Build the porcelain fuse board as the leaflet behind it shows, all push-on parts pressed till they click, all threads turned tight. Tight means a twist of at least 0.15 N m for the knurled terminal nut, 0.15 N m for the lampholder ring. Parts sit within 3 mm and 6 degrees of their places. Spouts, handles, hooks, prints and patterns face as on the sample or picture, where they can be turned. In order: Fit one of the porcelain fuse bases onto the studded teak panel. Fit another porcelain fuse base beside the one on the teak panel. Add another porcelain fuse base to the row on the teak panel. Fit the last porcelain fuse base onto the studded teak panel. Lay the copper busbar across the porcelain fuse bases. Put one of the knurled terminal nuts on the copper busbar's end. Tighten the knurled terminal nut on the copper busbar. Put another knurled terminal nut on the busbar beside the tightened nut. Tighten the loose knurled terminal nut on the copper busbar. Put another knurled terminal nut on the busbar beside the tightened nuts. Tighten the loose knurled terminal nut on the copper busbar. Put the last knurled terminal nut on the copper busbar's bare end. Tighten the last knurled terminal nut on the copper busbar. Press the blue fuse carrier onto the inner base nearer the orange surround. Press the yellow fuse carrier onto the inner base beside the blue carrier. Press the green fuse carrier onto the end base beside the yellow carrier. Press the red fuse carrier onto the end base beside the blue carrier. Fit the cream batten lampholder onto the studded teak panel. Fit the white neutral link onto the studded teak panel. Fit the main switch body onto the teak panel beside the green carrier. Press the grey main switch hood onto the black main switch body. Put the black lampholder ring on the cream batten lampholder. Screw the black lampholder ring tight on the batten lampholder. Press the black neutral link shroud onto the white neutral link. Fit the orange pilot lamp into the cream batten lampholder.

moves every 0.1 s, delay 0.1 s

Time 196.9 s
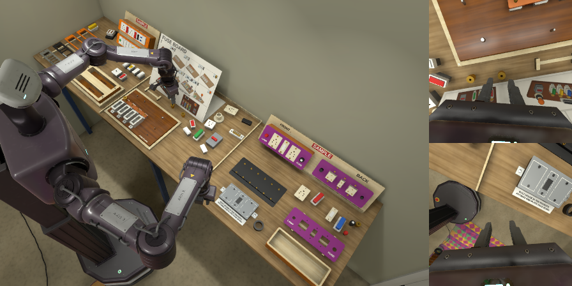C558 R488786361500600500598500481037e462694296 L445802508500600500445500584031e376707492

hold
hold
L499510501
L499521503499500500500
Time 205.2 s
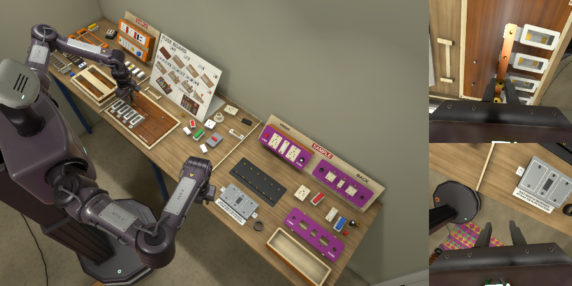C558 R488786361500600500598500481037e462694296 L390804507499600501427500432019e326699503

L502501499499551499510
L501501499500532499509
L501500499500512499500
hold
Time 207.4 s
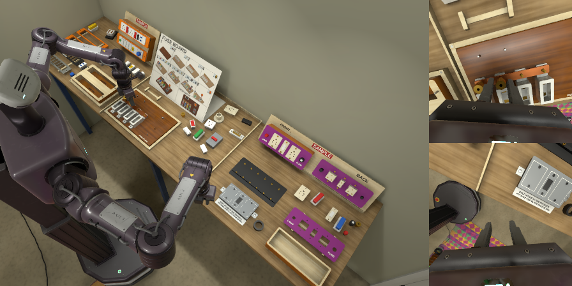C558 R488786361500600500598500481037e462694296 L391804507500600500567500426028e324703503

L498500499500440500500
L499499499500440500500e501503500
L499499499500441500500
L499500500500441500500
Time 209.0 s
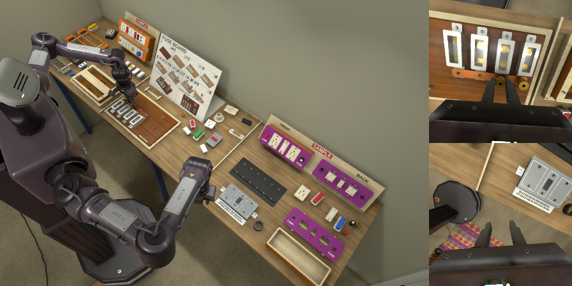C558 R488786361500600500598500481037e462693296 L391804507500600500419500559021e322708502

hold
hold
hold
L499500499500523500500
L499500499500546500500
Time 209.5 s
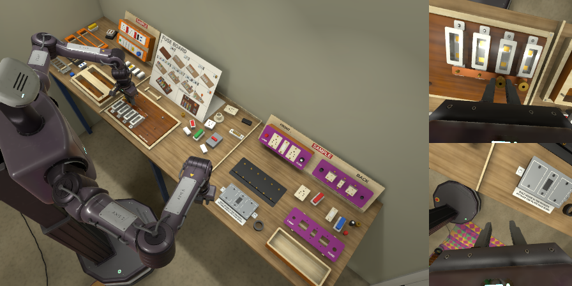C558 R488786361500600500598500481037e462693296 L391804507500600500428500569021e322708502

L499500500500555500500e503497501
L499500500500555500500
L499500500500554500500
L499500500500554500500e504496501
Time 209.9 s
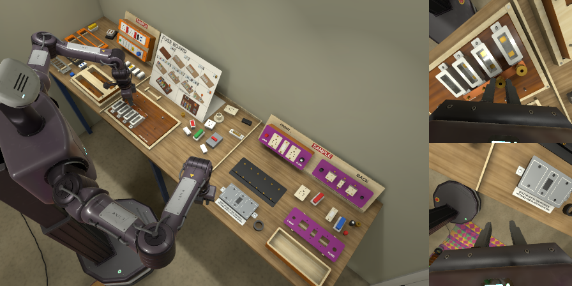C558 R488786361500600500598500481037e462693296 L391804507500600500502500600021e323707503

L499500500500554500500
L499500501500555500500
L499500501500555500500
L499500501500554500500e506495502
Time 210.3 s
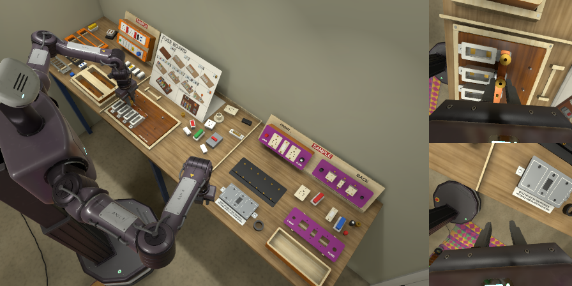C558 R488786361500600500598500481037e462693296 L391804506500600500575500566021e323706503

L499500502500554500500
L500500502500554500500
L500500502500554500500
L500500502501554500500
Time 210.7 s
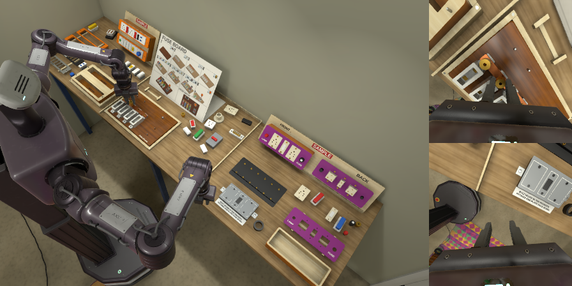C558 R488786361500600501598500481037e462694296 L390804506499600499600501491021e324704503

L500500502501554499500
L501500502500555499500e505495501
L501500502501555499500
L501499502501554499500
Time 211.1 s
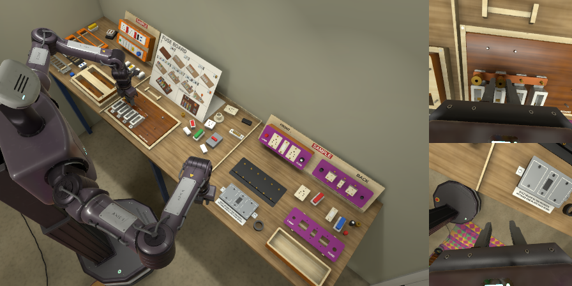C558 R488786361500600500598500481037e462693296 L390804506499600500561500421021e325702503

L501499502500554499500
L501499501500554499500
L502499501500554499500e504494500
L502499501500555499500
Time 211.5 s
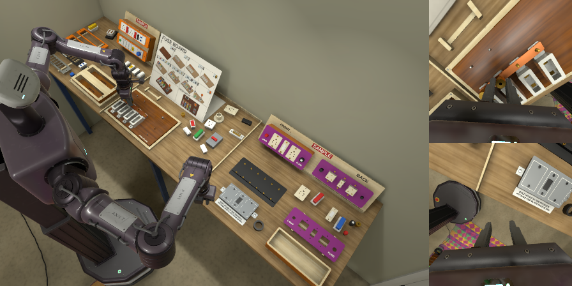C558 R488786361500600500598500481037e462694296 L390804507499600500484500401021e325701503

L502499500500555499500
L502499500500554499500
L501499500500554499500e505494500
L501499500500551499510
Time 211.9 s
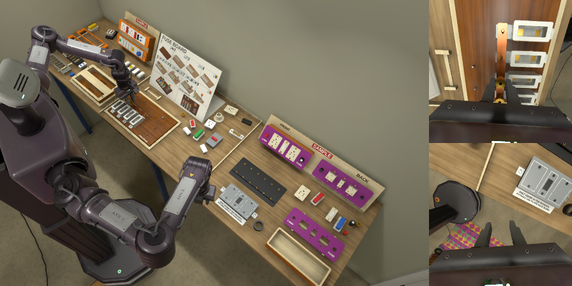C558 R488786362500600500598500481037e462693296 L390804507500600500417500445021e326699503

L501499499500532500508
hold
L501499499499502499500
hold
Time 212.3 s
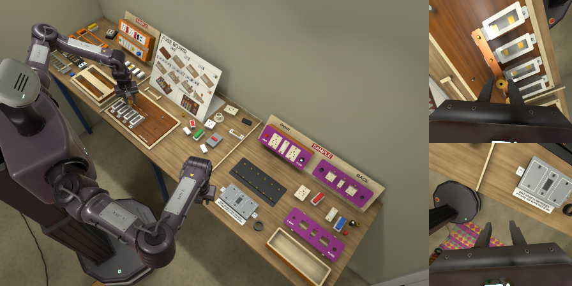C558 R488786362500600500598500481037e462693296 L391804507500600500404500471029e326698503

hold
hold
hold
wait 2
L499500500500475500500
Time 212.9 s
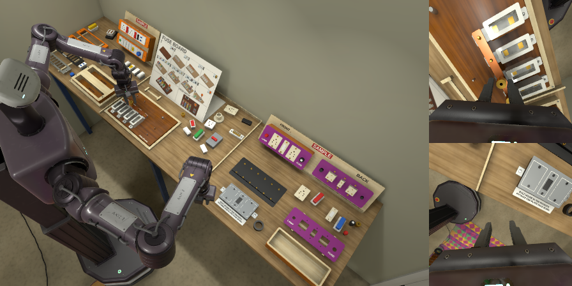C558 R488786361500600500598500481037e462693296 L391804507500600500404500471029e326698503

L499499500500450500500
L498499499500441500500
L499499499500441500500
Re502500504 L499500500500441500500e504502501
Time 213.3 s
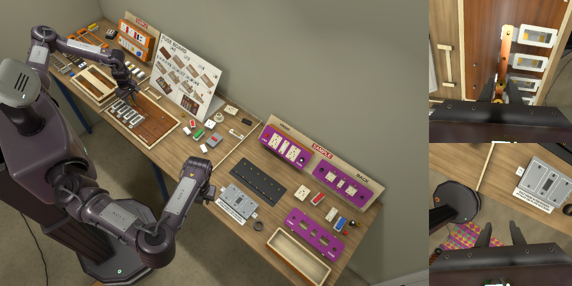C558 R488786361500600500598500481037e462693296 L391804507500600500456500410029e325701503

L499500500500441500500
L500499499500440500500
L499499499500440500500
L499499500500441500500
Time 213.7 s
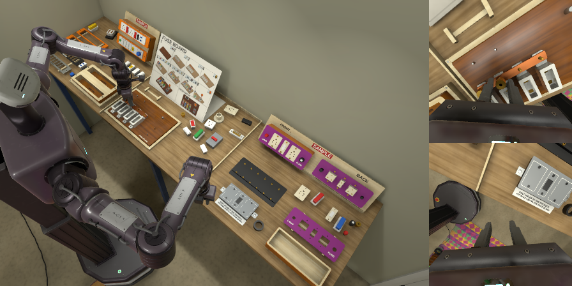C558 R488786362500600500598500481037e462693296 L391804507500600500543500410029e324702503

L499500500500441500500e503502501
L499500499500440500500
L500499499500440500500
L499499499500441500500
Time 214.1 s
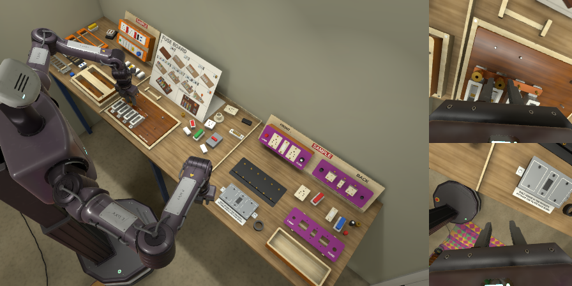C558 R488786362500600500598500481037e462694296 L391804507500600500597500477029e324704503

L499499500500441500500
L499499499500441500500e504501501
L499500499500441500500
L499499499500441500500
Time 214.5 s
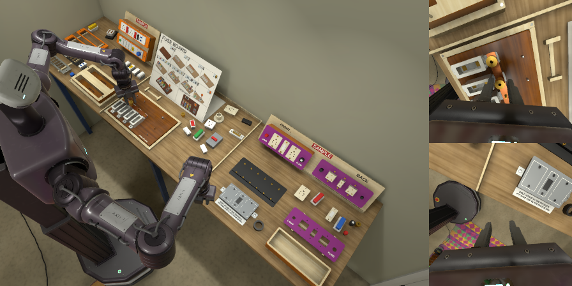C558 R488786361500600500598500481037e462694296 L391804507500600500579500561029e323705503

L498499499499440500500
L499500500500440500500
L499500500500441500500e502503500
L500499499500441500500
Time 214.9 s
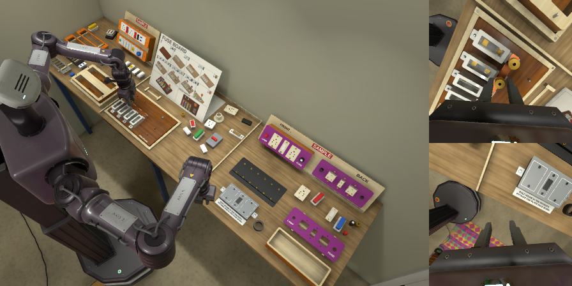C558 R488786362500600500598500481037e462694296 L391804507500600500501500600029e323707503

L499499499500440500471
L499500499500441500500e501503500
L499499499500445500500
L500499499500465500500
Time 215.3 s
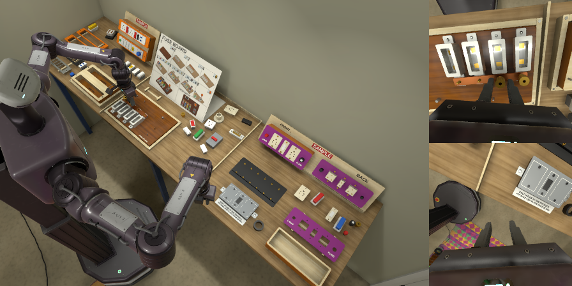C558 R488786361500600500598500481037e462694296 L391804507500600500424500565021e322708502

hold
hold
hold
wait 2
L500500500500523499500
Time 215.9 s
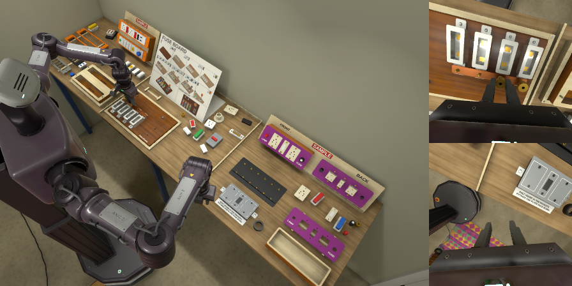C558 R488786362500600500598500481037e462694296 L391804507500600500417500556020e322708502

L500500500500546499500e503496501
L499499499500554500500
L499499499500555500500
L499499500500555500500
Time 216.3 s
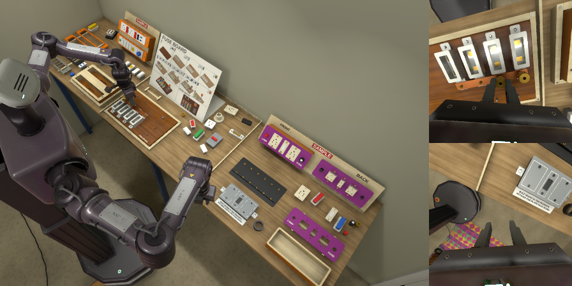C558 R488786361500600500598500481037e462694296 L391804507500600500468500595019e323707503

L499499500500555500500
L498499500501555500500e503495501
L499499501501555500500
L499499501500554500500
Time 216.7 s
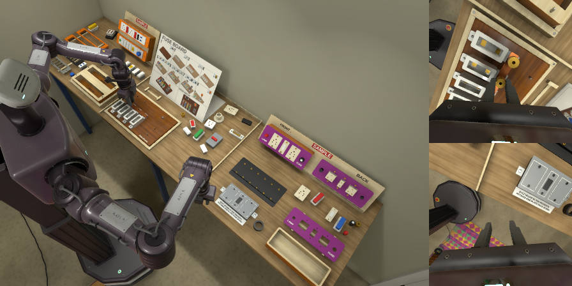C558 R488786361500600500598500481037e462694296 L391804506500600500549500587019e323705503

L499499502500554500500
L499499502500555500500
L499499502501555499500e504495501
L500499502501555499500
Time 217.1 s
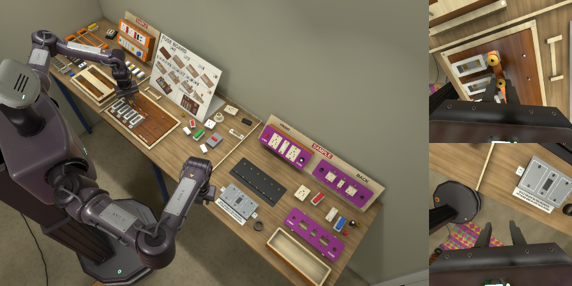C558 R488786361500600500598500481037e462694296 L391804506499600499597501524019e324704503

L500499502500555500500
L500499502500554500500
L501499502501554499500
L501499502501555499500e503495501
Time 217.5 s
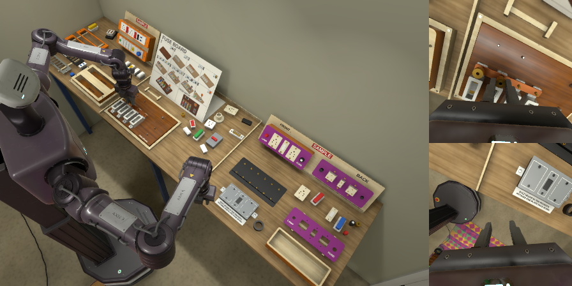C558 R488786361500600500598500481037e462694296 L390804506499600499583501445019e324703503

L501499502500555499500
L501499501500555499500
L502499501500555499500
L502499500500555499500e503496501
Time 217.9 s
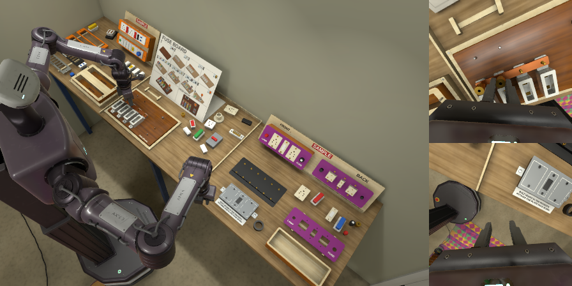C558 R488786361500600500598500481037e462694296 L390805507499600500515500401019e325702503

L502499500500554499500
L502499500500554499500
L502499499500555499500e505495500
L501499499499555499500
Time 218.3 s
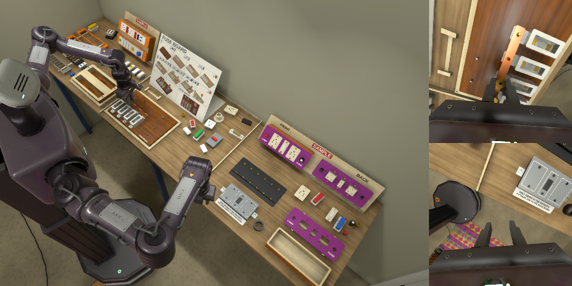C558 R488786362500600500598500481037e462694296 L390805507499600501438500422019e326700503

L501499499499551499510
L501499499500532499509
L501499498500512500500
hold
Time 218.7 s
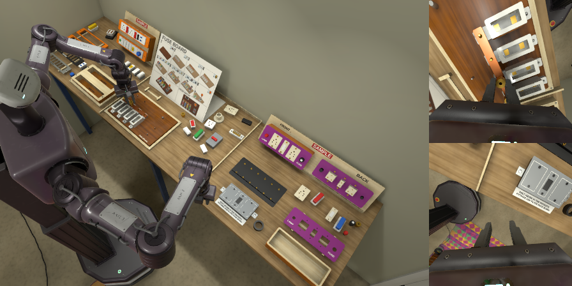C558 R488786362500600500598500481037e462694296 L390805507500600501405500470019e326699503

hold
hold
hold
hold
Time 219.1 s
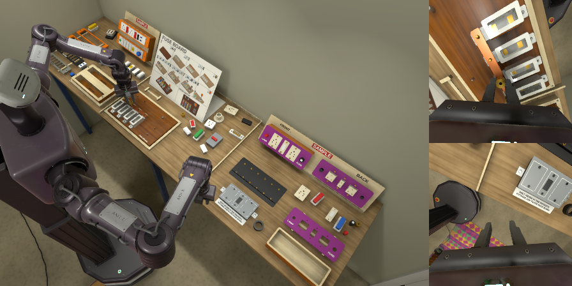C558 R488786362500600500598500481037e462694296 L391804507500600500404500471028e326699503

L499499499
hold
hold
hold
